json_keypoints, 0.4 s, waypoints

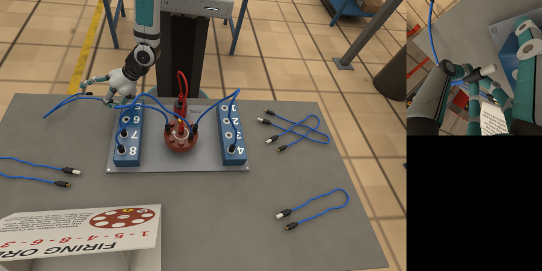R 515 -219 881, 16 -60 -79, 97 26 0, 17, tips 0 -17 147, 90 -29 145, 9 13 146, -9 13 146, -89 -29 145. Base. Camera 1055 63 1537, -54 9 -84, -2 99 12
{"arm": {"points": [495.8, -147.0, 975.8, 497.0, -223.4, 881.5, 532.4, -214.0, 881.4], "thumb": [0.0, -17.2, 146.7], "index": [89.8, -29.5, 144.8], "middle": [9.1, 12.9, 145.7], "ring": [-9.4, 12.9, 146.3], "little": [-89.2, -29.2, 144.8]}, "base": [0.0, 0.0, 0.000]}

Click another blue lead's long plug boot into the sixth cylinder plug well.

{"arm": {"points": [495.5, -145.9, 973.0, 504.1, -220.4, 878.7, 525.0, -214.8, 878.7], "thumb": [0.0, -4.9, 139.8], "index": [89.6, -29.1, 144.9], "middle": [7.2, 4.8, 141.7], "ring": [-6.8, 2.2, 140.4], "little": [-89.7, -29.4, 144.6]}, "base": [-0.1, -0.1, 0.000]}
